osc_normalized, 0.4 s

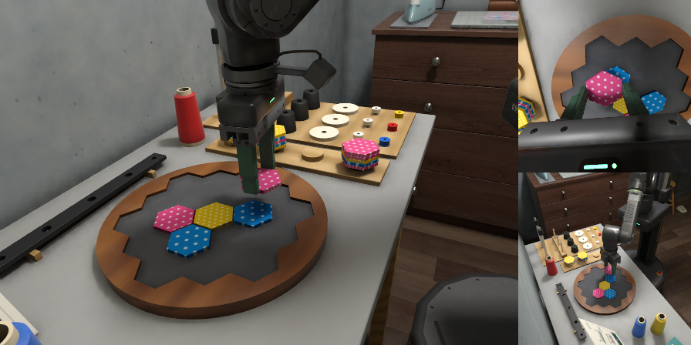R 617 173 76, 0 -1 -100, 26 96 -1, 54. Camera 556 608 334, 12 -85 -51, -99 -10 -7

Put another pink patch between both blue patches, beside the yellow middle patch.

[0.173, 0.372, -0.139, 0.012, -0.002, -0.179, 0.10]
